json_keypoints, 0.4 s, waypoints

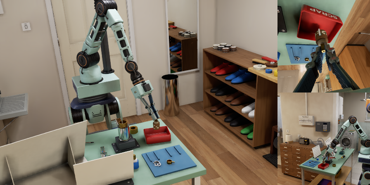R 534 219 130, 50 21 -84, -40 92 0, 9. Base. Camera 1865 -289 838, -88 29 -37, 34 94 -8
{"arm": {"points": [473.8, 193.7, 231.2, 539.4, 206.0, 130.5, 527.9, 232.7, 130.4]}, "base": [0.0, 0.0, 0.000]}

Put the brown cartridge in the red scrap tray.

{"arm": {"points": [473.6, 192.4, 226.2, 537.5, 208.7, 125.5, 529.6, 227.1, 125.5]}, "base": [0.1, -0.2, 0.000]}
